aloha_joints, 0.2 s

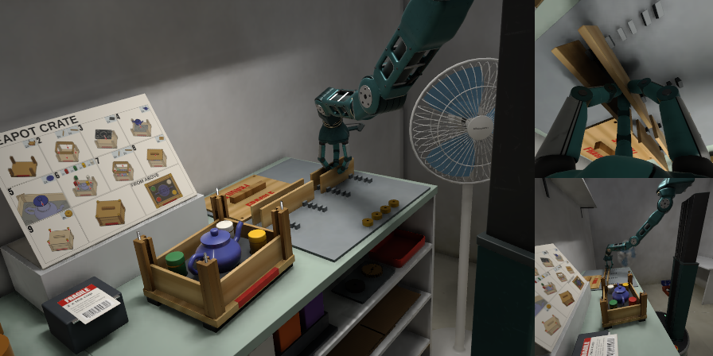R joints 10 36 47 -28 -52 -133, 608 -131 61, 0 0 -100, -71 71 0, 6, tips 0 -9 151, 13 7 152, -8 5 150. Torso joints 838. Base. Camera -505 752 619, 81 -46 -37, -53 -84 -11
[0.168, 0.629, 0.827, -0.489, -0.916, -2.328, 0.04, 0.000, -0.009, 0.151, 0.013, 0.007, 0.152, -0.008, 0.005, 0.150, 0.838, 0.000, 0.000, 0.000]

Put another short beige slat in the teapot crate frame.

[0.169, 0.631, 0.830, -0.487, -0.921, -2.331, 0.00, 0.000, 0.003, 0.144, -0.008, -0.005, 0.139, 0.005, -0.002, 0.142, 0.838, 0.000, 0.000, 0.000]
